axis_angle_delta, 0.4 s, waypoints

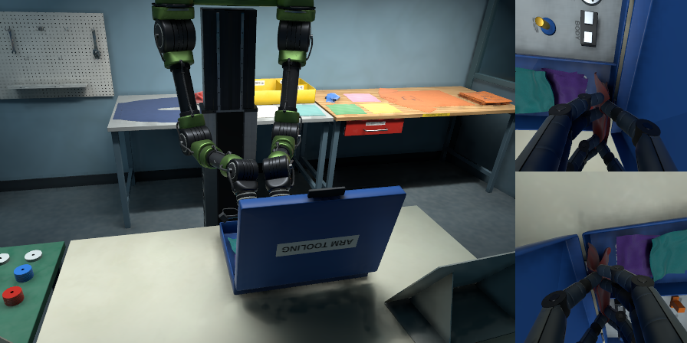R 631 -49 143, 7 7 -100, -100 4 -7, 0, tips 0 -8 145, 12 3 145, -12 4 147. L 631 32 143, 7 -5 -100, 100 1 7, 0, tips 0 8 145, 12 -4 147, -12 -3 146. Base. Camera 1543 -258 864, -87 21 -44, 22 97 3

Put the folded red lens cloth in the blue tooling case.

right position: -6.2 -0.2 -7.0; rotation: -0.04 -1.00 0.00 9.8; thumb: 0.0 3.0 -2.0; index: 0.0 -1.9 -1.2; middle: 0.0 -2.6 -1.6
left position: -6.2 0.0 -7.0; rotation: -0.01 -1.00 0.01 9.9; thumb: 0.0 -3.1 -2.0; index: 0.0 2.6 -1.5; middle: 0.0 2.2 -1.3
base: 0.0 0.0 0.0
